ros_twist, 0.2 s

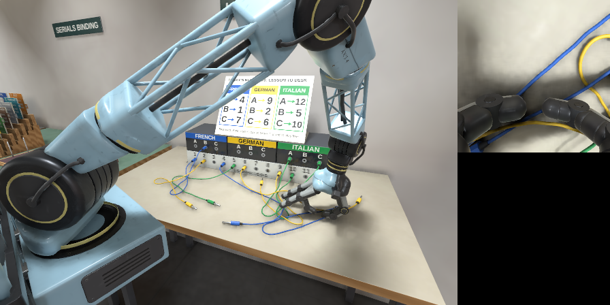R 688 -223 9, -9 16 -98, -43 89 18, 16, tips 0 -20 157, 30 124 157, 0 19 160, -30 125 157. Base. Camera 5 -466 501, 66 66 -36, 70 -72 -2

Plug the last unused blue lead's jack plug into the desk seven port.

twist: {linear: {x: -0.074, y: -0.041, z: -0.002}, angular: {x: 0.00, y: 0.00, z: 0.00}}
gripper: {position: 0.017}
thumb: {thumb_x: 0.000, thumb_y: 0.000, thumb_z: 0.000}
index: {index_x: 0.000, index_y: 0.000, index_z: 0.000}
middle: {middle_x: 0.000, middle_y: 0.000, middle_z: 0.000}
ring: {ring_x: 0.000, ring_y: 0.000, ring_z: 0.000}
cmd_vel: {linear: {x: 0.000, y: 0.000}, angular: {z: 0.00}}
